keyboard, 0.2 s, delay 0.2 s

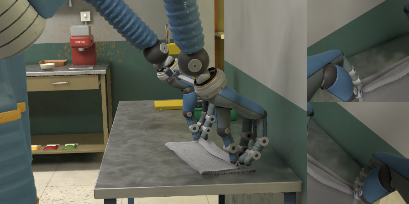R 227 408 1306, 0 100 0, 95 0 31, 0, tips 26 64 198, 35 86 201, 7 82 199, -22 81 194. L 146 410 1569, -1 100 0, -95 -1 -31, 0, tips 26 -62 199, 36 -85 201, 7 -81 198, -22 -81 194. Camera 1313, -1 19 98, 100 3 0

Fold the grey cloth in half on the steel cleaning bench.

R> a1 s1 q1
